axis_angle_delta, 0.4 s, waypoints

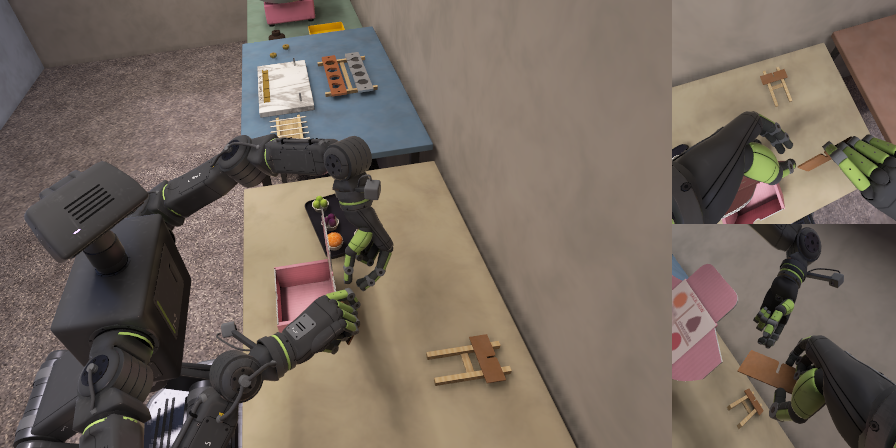R 468 -220 234, 66 21 -72, 58 48 66, 22, tips 17 21 107, 17 72 108, 6 44 67, -10 41 60, -22 40 54. L 492 -139 255, -52 -45 -72, -82 5 57, 15, tips 15 -32 124, 24 -62 126, 6 -62 125, -10 -41 66, -21 -39 60. Base. Camera 435 -677 923, 4 72 -69, 99 -14 -8

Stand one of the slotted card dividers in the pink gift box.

right position: -0.3 0.1 0.3; rotation: -0.22 -0.47 0.86 1.0; gripper: 1.8; thumb: 0.0 0.2 -0.1; index: 0.0 -0.4 -0.1; middle: 0.0 0.0 0.0; ring: 0.0 0.0 0.0; little: 0.0 0.0 0.0
left position: 0.0 0.1 0.0; thumb: 0.0 0.0 0.0; index: -0.1 0.0 0.0; middle: 0.0 0.0 0.0; ring: 0.0 0.0 0.0; little: 0.0 0.0 -0.1
base: 0.0 0.0 0.0
